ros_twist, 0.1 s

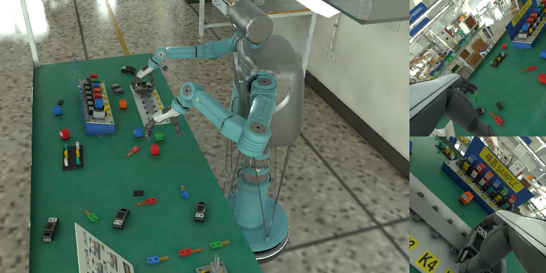R 577 -442 842, 0 0 -100, 97 26 0, 82, tips 15 -1 124, 21 96 125, 4 96 125. L 440 320 1074, 0 0 -100, -100 -1 0, 96, tips 15 11 123, 21 -105 124, 4 -105 125. Base. Camera 381 1585 1993, -6 -81 -59, -100 5 3

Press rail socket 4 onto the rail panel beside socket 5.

right_twist: {linear: {x: 0.000, y: -0.002, z: -0.021}, angular: {x: -0.10, y: 0.00, z: -0.04}}
right_gripper: {position: 0.067}
right_thumb: {thumb_x: 0.000, thumb_y: 0.039, thumb_z: -0.005}
right_index: {index_x: 0.003, index_y: -0.011, index_z: 0.000}
right_middle: {middle_x: -0.001, middle_y: -0.012, middle_z: 0.000}
left_twist: {linear: {x: 0.000, y: 0.000, z: 0.000}, angular: {x: 0.00, y: 0.00, z: 0.00}}
left_gripper: {position: 0.096}
left_thumb: {thumb_x: 0.000, thumb_y: 0.000, thumb_z: 0.000}
left_index: {index_x: 0.000, index_y: 0.000, index_z: 0.000}
left_middle: {middle_x: 0.000, middle_y: 0.000, middle_z: 0.000}
cmd_vel: {linear: {x: 0.000, y: 0.000}, angular: {z: 0.00}}
